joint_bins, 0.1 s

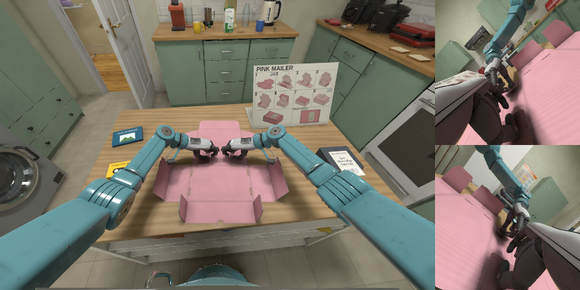R joints 53 13 -44 45 99 -60 -84, 564 -53 817, 6 37 -93, 16 91 37, 9, tips 17 29 105, 18 62 107, 6 44 70. L joints 48 4 -24 45 78 -67 -83, 564 29 817, 6 -36 -93, -16 91 -37, 5, tips 17 -31 105, 18 -59 106, 6 -44 69. Torso joints 325. Base. Head 0 49. Camera 140 0 1378, 66 0 -75, 0 -100 0

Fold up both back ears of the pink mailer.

129 130 127 133 126 128 133 10 128 129 128 128 127 128 128 128 128 129 129 127 132 126 127 133 5 128 128 129 127 126 129 128 128 130 128 128 128 128 128 128
